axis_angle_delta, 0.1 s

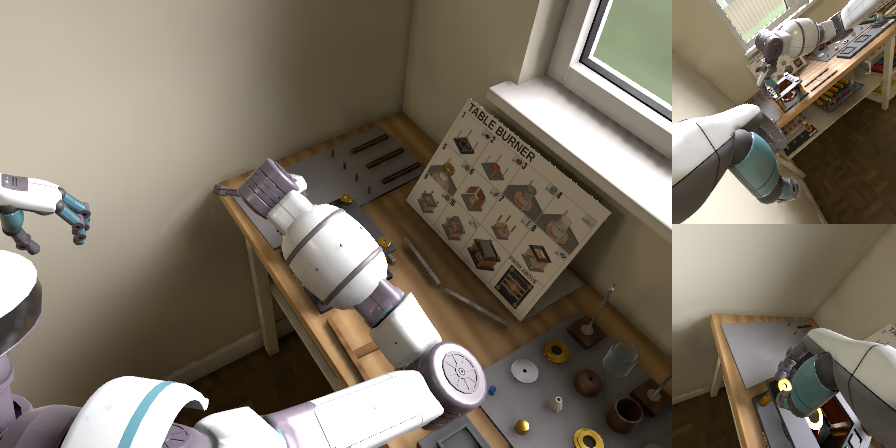R 714 -206 132, 1 2 -100, 99 -17 0, 15, tips 17 41 153, 34 74 154, 9 77 154. L 500 178 255, 1 0 -100, -50 86 -1, 58, tips 21 -19 153, 30 -97 154, 6 -97 155. Base. Camera -123 -447 1100, 66 10 -75, 15 -99 0

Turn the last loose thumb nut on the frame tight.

right position: 0.1 -0.2 0.0; rotation: -0.13 0.01 -0.99 4.5; gripper: 0.0; thumb: 1.1 2.6 -0.9; index: -0.3 -1.1 -0.4; middle: 0.0 -1.0 -0.4
left position: 0.0 -0.1 0.0; gripper: 5.8; thumb: 0.0 0.0 0.0; index: 0.1 0.0 0.0; middle: 0.0 0.0 -0.1
base: 0.0 0.0 0.0
